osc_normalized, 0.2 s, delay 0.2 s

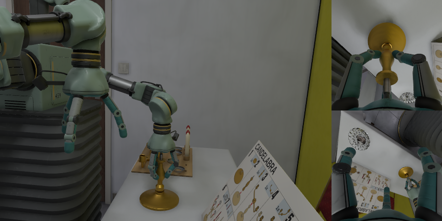R 329 -329 309, 0 0 -100, 0 100 0, 142, tips 0 -82 147, 71 41 147, -71 41 147. L 466 -41 100, 0 0 -100, 100 0 0, 27, tips 0 22 146, 19 -12 146, -18 -10 146. Base. Camera 551 -845 464, -9 98 -17, 99 10 4

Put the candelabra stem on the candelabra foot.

[0.000, 0.000, 0.000, 0.000, 0.000, 0.000, -1.00, 0.000, 0.000, 0.000, 0.000, 0.000, 0.000, 0.000, 0.000, 0.000, 0.004, 0.003, 0.000, 0.001, 0.001, -0.325, 0.85, 0.000, 0.000, 0.000, 0.000, 0.000, 0.000, 0.000, 0.000, 0.000, 0.000, 0.000, 0.000]
